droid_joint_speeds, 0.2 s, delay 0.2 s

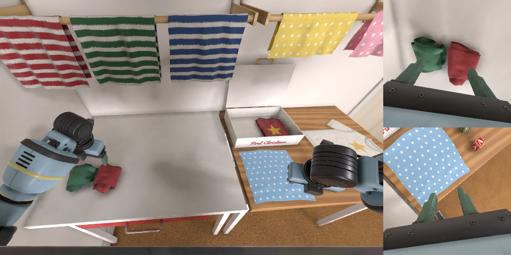R joints 75 71 -74 136 51 -97 84, 365 -359 284, 24 -30 -92, -38 -90 20, 44. L joints 47 40 -23 101 34 -112 15, 480 398 242, 8 24 -97, -9 -96 -25, 90. Torso joints 470. Base. Head 0 45. Camera 152 0 751, 71 0 -71, 0 -100 0

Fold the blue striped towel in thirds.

[0.21, -0.45, -0.11, -0.34, 0.00, -0.29, -0.57, 0.60, 0.35, 0.03, -0.67, 0.23, -0.12, -0.03, 0.08, 0.27, 0.000, 0.000, 0.000, 0.00, 0.00, 0.00]
